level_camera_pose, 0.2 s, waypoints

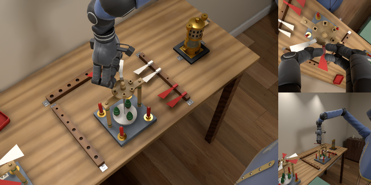R -92 884 631, 2 99 -12, -36 -10 -93, 3, tips 0 -15 159, 15 10 161, -15 11 160. Base. Camera 1972, 0 84 55, 100 0 0
R477721408502599488464490407003t500500500i500500500m500500500 B500500500

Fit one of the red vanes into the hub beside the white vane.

R477722408502599488464490407000t500503498i500497499m500497499
